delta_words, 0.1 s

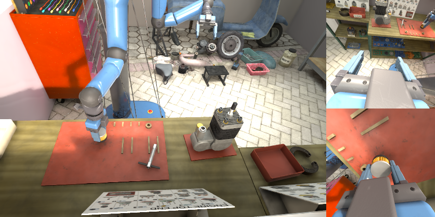R -224 729 516, 0 100 0, -19 0 -98, 53. L 300 525 1114, -3 54 -84, -100 0 4, 94. Base. Camera 803, 6 72 69, 100 -8 0

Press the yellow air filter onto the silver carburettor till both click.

R right 42 up 19 near 14 tipaway 0 close 10 L right 0 B500500500
